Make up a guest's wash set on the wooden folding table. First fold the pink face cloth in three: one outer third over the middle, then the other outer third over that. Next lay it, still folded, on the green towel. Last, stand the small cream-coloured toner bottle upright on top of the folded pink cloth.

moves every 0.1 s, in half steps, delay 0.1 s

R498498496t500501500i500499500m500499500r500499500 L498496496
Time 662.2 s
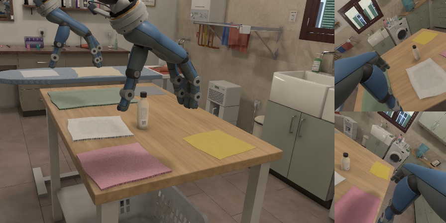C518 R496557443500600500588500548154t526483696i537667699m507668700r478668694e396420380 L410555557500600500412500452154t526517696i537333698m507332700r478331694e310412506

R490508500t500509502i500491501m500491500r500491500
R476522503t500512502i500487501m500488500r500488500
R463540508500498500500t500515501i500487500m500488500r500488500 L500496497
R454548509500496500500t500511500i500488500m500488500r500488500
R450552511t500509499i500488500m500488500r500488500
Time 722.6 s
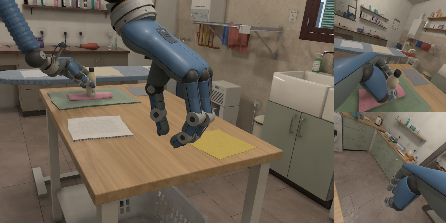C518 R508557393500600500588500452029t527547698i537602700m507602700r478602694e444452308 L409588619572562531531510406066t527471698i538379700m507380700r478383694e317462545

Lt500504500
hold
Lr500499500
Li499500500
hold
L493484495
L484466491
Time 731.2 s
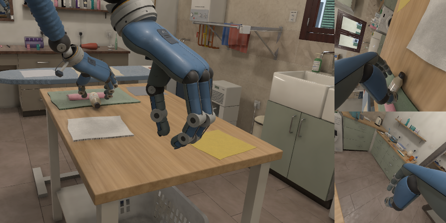C518 R508557393500600501588500452029t527547698i537602700m507602700r478602694e444452308 L424597586485582555403499475077t526476698i537374700m507374700r478374694e369452486

L496532509
L495520507
hold
hold
hold
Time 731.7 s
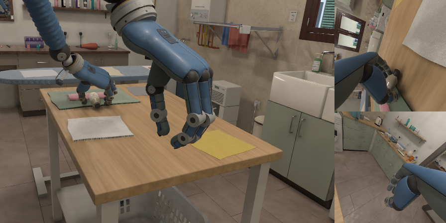C518 R508557392500600500588500452029t527547698i537602700m507602700r478602694e444451308 L423604588485582555403499475077t526476698i537374700m507374700r478374694e371458489

L498496499
hold
hold
L501498498
hold
hold
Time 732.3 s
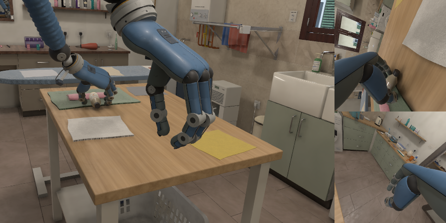C518 R508557392500600500588500452029t527547698i537602700m507602700r478602694e444452308 L423604588486582555403500475077t526476698i537374700m507374700r478374694e371458489

hold
Lt500497500i500503500m500504500r500503500
Lt500488500i500512500m500512500r500512500
L497496500t500488500i500512500m500513500r500512500
Lt500489500i500512500m500513500r500512500
Lt500490500i500512500m500513500r500512500
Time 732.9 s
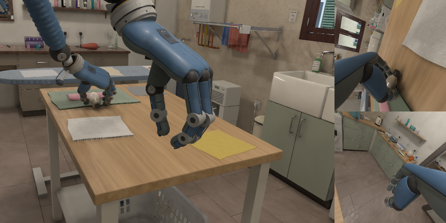C518 R508557392500600500588500452029t527547698i537602700m507602700r478602694e444451308 L423604588486582555403500475056t526467698i537384700m507385700r478384694e371458489

Lt500490500i500512500m500511500r500512500
Lt500502500i500506500r500506500
Lt500495499i500502499m500501499r500504500
Lt501487497i500504498m500501498
Lt501481496i500506498m500502498
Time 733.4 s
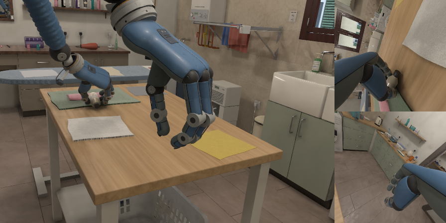C518 R508557392500600500588500452029t527547698i537602700m507602700r478602694e444451308 L424604588486582555403500475041t526463699i537395700m507397700r478398694e371458489

L498494499m500504498
L498478499t501483496i500510498m500507498r500502500
L498456499
L496436502498498496500
L495428504496494492500
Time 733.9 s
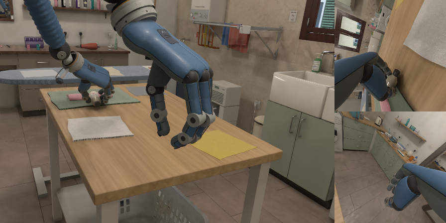C518 R508557393500600500588500452029t527547698i537602700m507602700r478602694e444452308 L423602588486582555403500475038t527459698i537394700m507396700r478401694e370456489

L490440510493490485500
L490456517490484480500
L485472524489480475500
L484480526485478472500
L484482526485478470500
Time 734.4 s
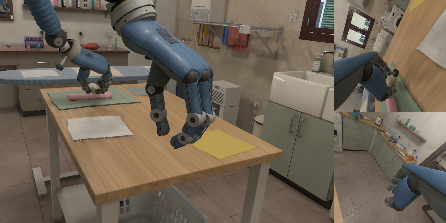C518 R508557392500600501588500452029t527547698i537602700m507602700r478602694e444452308 L422590590491587549407510466038t527458698i537395700m507396700r478401694e362446494

L484484526485476470500
L481484526488476469500
L484486523488476469500
L484486523486478468500
L484488523485478470500
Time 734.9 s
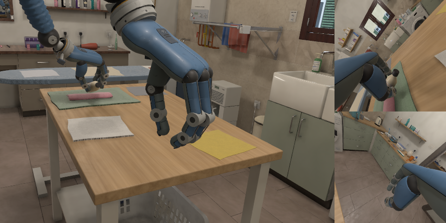C518 R508557393500600500588500452029t527547698i537602700m507602700r478602694e444451308 L420587596506592538420527447038t527458698i537395700m507396700r478401694e352443506

L483488524485478470500
L484488523485476470500
L481486523488476469500
L482488522487476471500
L482488522487478471500
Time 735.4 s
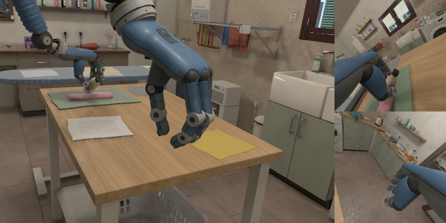C518 R508557393500600500588500452029t527547698i537602700m507602700r478602694e444452308 L417585601523592530441538429038t527458698i537395700m507396700r478401694e340443519

L485488521485478470500
L482488522486478468500
L482488522486476468500
L483490520488476469500
L483490520487476471500
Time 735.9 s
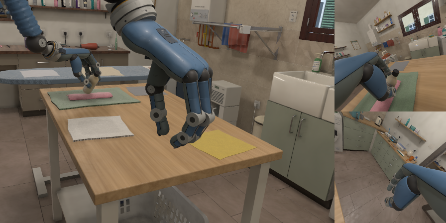C518 R508557393500600500588500452029t527547698i537602700m507602700r478602694e444452308 L415584607541587526466541415038t527458698i537395700m507396700r478401694e329446530

L484490518485478470500
L484488518485478470500
L484490518486478468500
L484490518488476469500
L484490518488478469500
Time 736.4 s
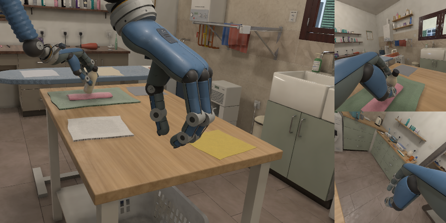C518 R508557393500600500588500452029t527547698i537602700m507602700r478602694e444452308 L412582612557578525493536407038t527458698i537395700m507396700r478401694e319451539

L486490517487478471500
L484492518485478470500
L486490517486478468500
L486490517488478469500
L487490515487478471500
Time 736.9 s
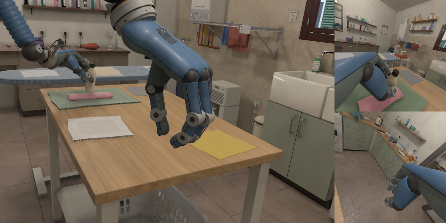C518 R508557393500600500588500452029t527547698i537602700m507602700r478602694e444452308 L410580617570565530519523405038t527458698i537395700m507396700r478401694e311458546

L489492512487482476500
L491492509493488483500
L495492504497494490500
hold
hold
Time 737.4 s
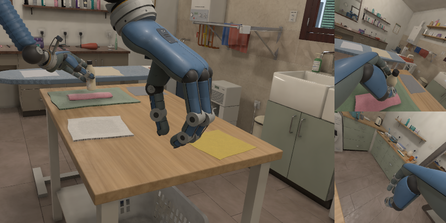C518 R508557393500600500588500452029t527547698i537602700m507602700r478602694e444452308 L408579621577554535535511407038t527458698i537395700m507396700r478401694e306463549

L500494497500500500500
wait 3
L499494494
hold
hold
L498492496
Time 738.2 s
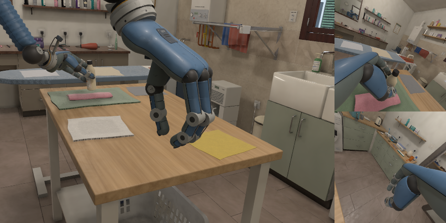C518 R508557393500600500588500452029t527547698i537602700m507602700r478602694e444452308 L408579620577554535535510407038t527458698i537395700m507396700r478401694e306463549

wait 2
L497508500498500499500
L496522502497500498500
L496530502
L494528501498500499500
L496520499
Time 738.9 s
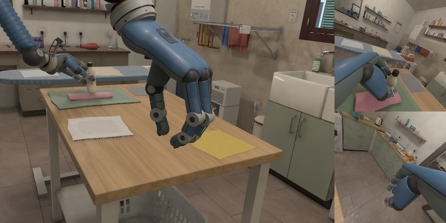C518 R508557393500600500588500452029t527547698i537602700m507602700r478602694e444452308 L408583621577554534535508407038t527458698i537395700m507396700r478401694e306466550

L497516498
L498510496
L498510496
L498508496
Lt500485497i499510497
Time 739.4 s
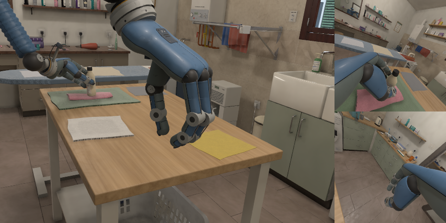C518 R508556393500600500588500452029t527547698i537602700m507602700r478602694e444452308 L408587621578553534535508407037t527458698i537395700m507396700r478401694e308469551

hold
hold
Lt500492499i500505499m500503499
Lt500499500i501500500m500500501
Lt500501500i500498500m500498500r500498500
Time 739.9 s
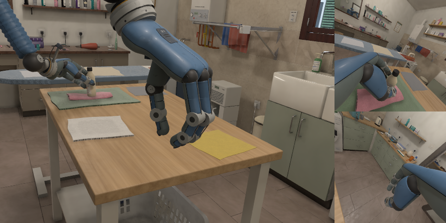C518 R508557393500600500588500452029t527547698i537602700m507602700r478602694e444452308 L408587621578553534535508407038t527459698i537395700m507396700r478401694e308470551

Lt500502500i500497500m500497500r500497500
Lt499503499i500496500m500496499r500495500
Lt499506500i500493500m500492500r500490500
Lt499504500i500495500r500487500
Lt500501500r500491500
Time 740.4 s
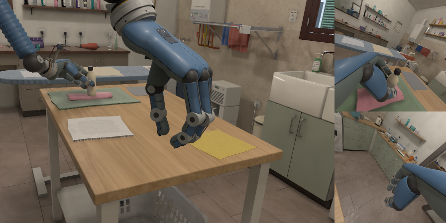C518 R508557393500600500588500452029t527547698i537602700m507602700r478602694e444452308 L408588621577554534535508407049t527464698i537389700m507389700r478395694e308470551

Lt500499500
Lm500500499
hold
hold
hold
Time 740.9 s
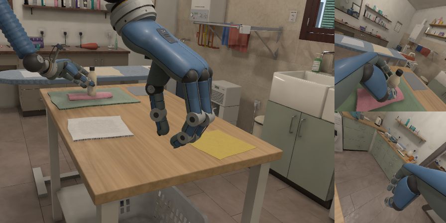C518 R508557393500600500588500452029t527547698i537602700m507602700r478602694e444452308 L408588621577554534535508407053t527465698i537386700m507386699r478386694e308470551

hold
Lt500508500i500491500m500492500r500491500
Lt500514500i500486500m500487500r500486500
Lt500512500
hold
Lm500498500
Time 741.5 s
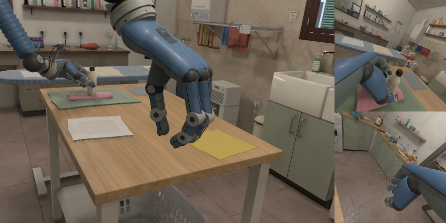C518 R508557393500600500588500452029t527547698i537602700m507602700r478602694e444452308 L408588621577554534535508407078t526477698i537373700m507373699r478372694e308470551

hold
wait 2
L489476495
L478456489
L469436485
L464430482
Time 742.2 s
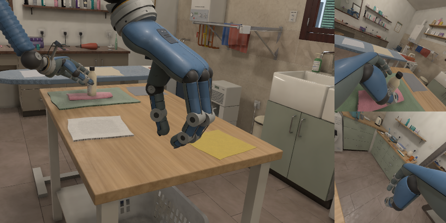C518 R508557393500600500588500452029t527547698i537602700m507602700r478602694e444452308 L405584620577554534535508407080t526478698i537372700m507372699r478372694e305467551

L466426483
L466426483
L465424480500500500500
L461422475
L455420460
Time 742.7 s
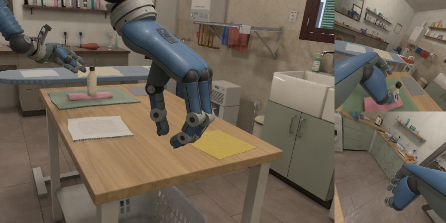C518 R508557393500600500588500452029t527547698i537602700m507602700r478602694e444452308 L397567616577554534535508407080t526478698i537372700m507372699r478372694e293454549

L450418447
L448418435
L451422435
L458438445
L469454461
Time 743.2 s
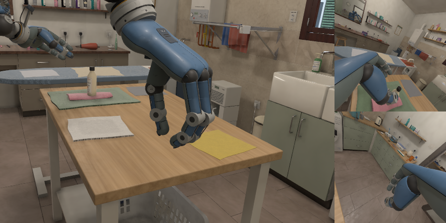C518 R508556393500600500588500452029t527547698i537602700m507602700r478602694e444452308 L385550603577554534535508407080t527478698i537372700m507372699r478372694e278439541

L484474478
hold
L498496496
hold
hold
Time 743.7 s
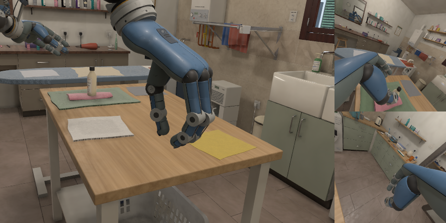C518 R508557393500600500588500452029t527547698i537602700m507602700r478602694e444452309 L383546600577554534535508407080t526478698i537372700m507372699r478372694e273434538

hold
hold
hold
hold
hold
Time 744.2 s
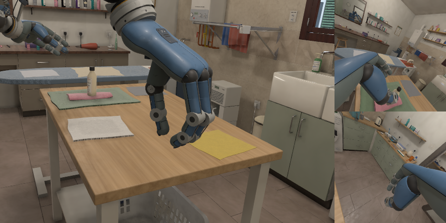C518 R508557393500600500588500452029t527547698i537602700m507602700r478602694e444452309 L383546600577554534535508407080t526478698i537372700m507372699r478372694e273434538

hold
hold
hold
hold
hold
